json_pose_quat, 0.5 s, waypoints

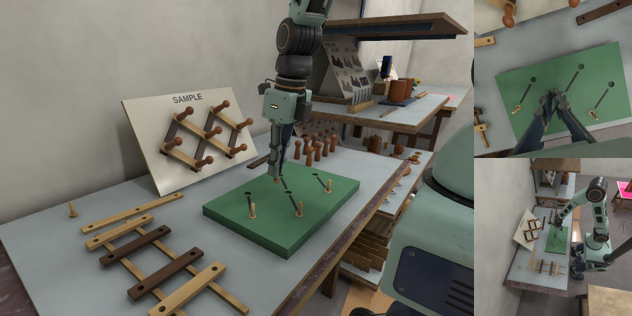R 394 -78 821, 12 1 -99, 1 -100 -1, 7. Base. Camera 63 422 1073, 63 -69 -36, -74 -67 0
{"arm": {"position": [0.394, -0.078, 0.821], "rotation": [0.003, -0.998, -0.006, -0.059], "gripper": 0.007}, "base": [0.000, 0.000, 0.000]}

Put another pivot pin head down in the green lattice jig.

{"arm": {"position": [0.373, -0.100, 0.801], "rotation": [0.004, -0.998, -0.005, -0.055], "gripper": 0.000}, "base": [0.000, 0.000, -0.001]}
